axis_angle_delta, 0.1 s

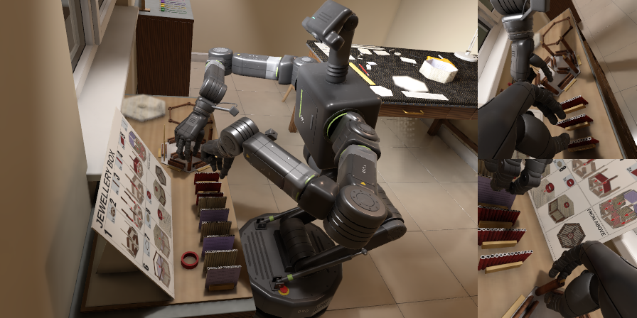R 489 24 77, 1 3 -100, 70 71 3, 22, tips 15 29 125, 24 65 126, 6 66 125, -10 40 66, -21 39 60. L 419 174 137, 0 0 -100, -26 97 0, 20, tips 15 -29 124, 23 -64 125, 6 -64 125, -10 -40 66, -22 -40 60. Base. Camera 585 923 775, -22 -76 -61, -98 17 14

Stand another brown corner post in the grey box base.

right position: 0.3 0.0 4.3; rotation: -0.30 -0.67 0.68 1.5; gripper: 1.9; thumb: 0.0 0.1 0.0; index: 0.0 -0.1 0.0; middle: 0.0 -0.2 0.0; ring: 0.0 0.0 0.0; little: 0.0 0.0 0.0
left position: 0.0 0.0 0.0; gripper: 1.9; thumb: 0.0 0.0 0.0; index: 0.0 0.0 0.0; middle: 0.0 0.0 0.0; ring: 0.0 0.0 0.0; little: 0.0 0.0 0.0
base: 0.0 0.0 0.0
